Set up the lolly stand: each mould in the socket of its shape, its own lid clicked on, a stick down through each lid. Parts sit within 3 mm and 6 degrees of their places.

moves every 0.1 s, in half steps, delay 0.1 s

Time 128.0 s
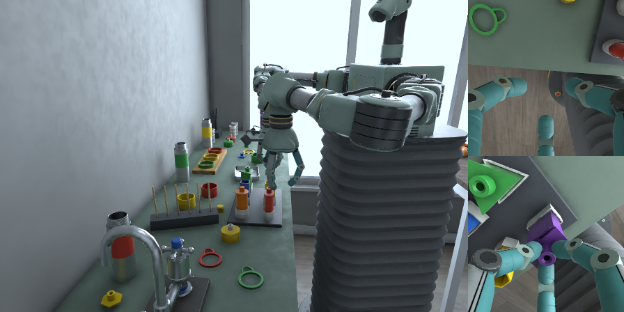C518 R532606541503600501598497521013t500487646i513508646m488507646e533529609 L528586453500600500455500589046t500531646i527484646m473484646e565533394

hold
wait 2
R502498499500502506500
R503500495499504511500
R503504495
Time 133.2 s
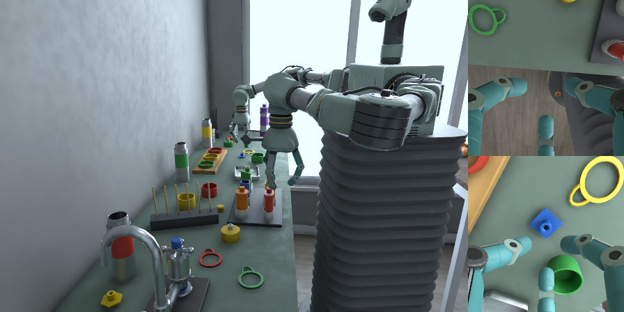C518 R508616661501600500600499498036t500474647i522513647m478513646e574533654 L528586453500600500455500589046t500531646i527484646m473484646e565533394

hold
hold
hold
hold
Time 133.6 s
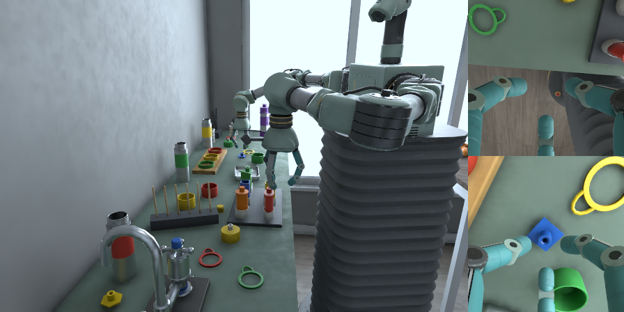C518 R507621662500600500600500497036t500474647i522513647m478513646e573536653 L528586453500600500455500589046t500531646i527484646m473484646e565533394

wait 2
R503496495
hold
R503494495
hold
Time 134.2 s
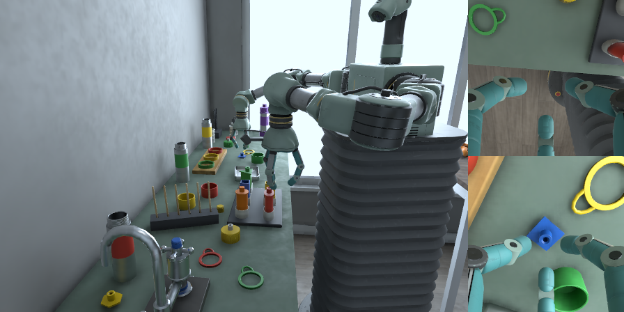C518 R507621662500600500600500497036t500474647i522513647m478513646e573536653 L528586453500600500455500589046t500531646i527484646m473484646e565533394

hold
hold
R503522497t500503500i498499500m502499500
R503546497500502500500t500503499i496497498m503498499
R503558497t500503500i497498500m502499500
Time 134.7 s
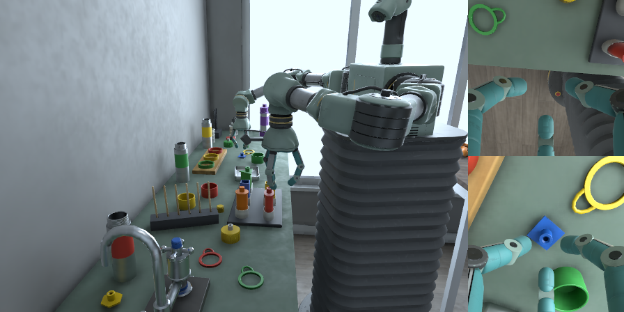C518 R507622662500600500600500497035t500474647i522513647m478513646e573536653 L528586453500600500455500589046t500531646i527484646m473484646e565533394

R502550499t500505500i496498500m503498500
R502532499m503498501
Rt500505500i496498500
Rt500505500i496497500m504498500
